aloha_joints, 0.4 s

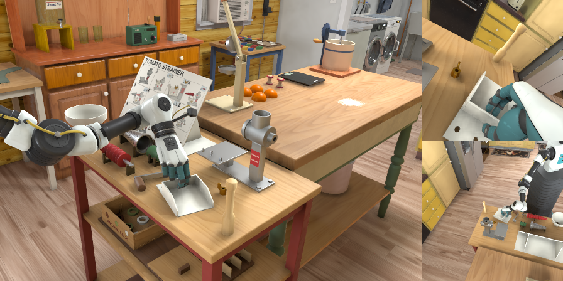R joints 26 46 59 5 -105 114, 336 -687 37, 5 -4 -100, -76 -65 -1, 19, tips 15 30 125, 24 64 125, 6 64 125, -10 40 66, -22 39 59. Torso joints 378. Base. Camera -553 -979 620, 88 20 -43, 24 -97 4
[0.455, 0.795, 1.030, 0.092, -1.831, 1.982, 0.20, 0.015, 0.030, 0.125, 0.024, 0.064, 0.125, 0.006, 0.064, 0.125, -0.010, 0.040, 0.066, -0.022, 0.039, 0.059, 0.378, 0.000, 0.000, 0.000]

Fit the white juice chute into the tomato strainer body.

[0.460, 0.789, 1.014, 0.084, -1.817, 1.982, 0.05, 0.015, 0.038, 0.125, 0.024, 0.058, 0.125, 0.006, 0.056, 0.125, -0.010, 0.040, 0.066, -0.021, 0.039, 0.059, 0.378, 0.000, 0.000, 0.000]
